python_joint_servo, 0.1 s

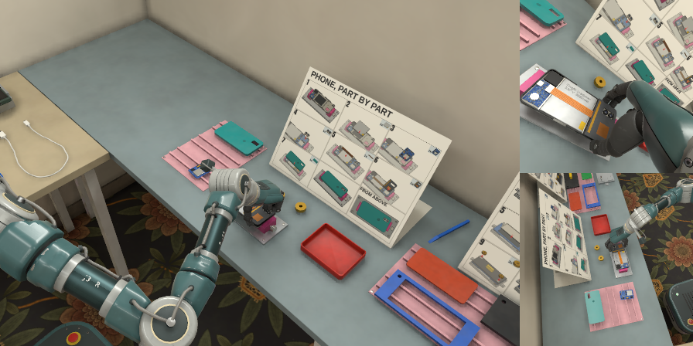R joints 30 65 -27 105 50 -67 33, 557 -350 864, 2 0 -100, 100 -9 2, 64, tips 15 7 125, 24 86 126, 7 86 125, -10 40 58, -21 40 53. Torso joints 630. Base. Camera -52 -857 1798, 54 46 -71, 65 -76 0
arm.servo_j([0.529, 1.136, -0.478, 1.833, 0.879, -1.176, 0.571])
arm.gripper.move(0.064)
arm.move_thumb(0.015, 0.007, 0.125)
arm.move_index(0.024, 0.086, 0.126)
arm.move_middle(0.007, 0.086, 0.125)
arm.move_ring(-0.010, 0.040, 0.058)
arm.move_little(-0.021, 0.040, 0.053)
torso.move(0.630)
base.move(0.000, 0.000, 0.000)

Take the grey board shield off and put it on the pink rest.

arm.servo_j([0.534, 1.137, -0.476, 1.837, 0.883, -1.184, 0.571])
arm.gripper.move(0.050)
arm.move_thumb(0.015, 0.021, 0.124)
arm.move_index(0.024, 0.078, 0.126)
arm.move_middle(0.006, 0.077, 0.124)
arm.move_ring(-0.010, 0.041, 0.057)
arm.move_little(-0.021, 0.041, 0.051)
